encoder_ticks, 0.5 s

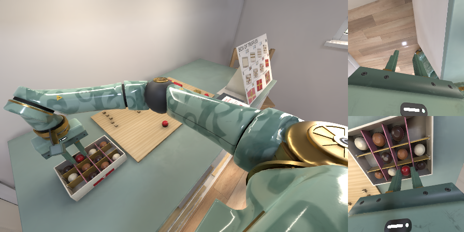R joints 97 9 -82 71 -137 114 19, 587 -19 845, 1 1 -100, -8 100 1, 25. L joints 89 52 -64 96 129 -131 -118, 550 311 888, 0 -1 -100, -45 -89 1, 38. Torso joints 200. Base. Head -46 42. Camera 188 -60 1240, 51 -54 -66, -72 -69 0
3155,2145,1112,2854,488,3344,2268,25,3057,2644,1324,3145,3520,558,705,38,200,0,0,2048,1520,2522

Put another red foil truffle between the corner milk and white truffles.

3161,2145,1112,2855,491,3350,2266,38,3057,2644,1324,3146,3520,558,705,38,200,0,0,2048,1521,2522
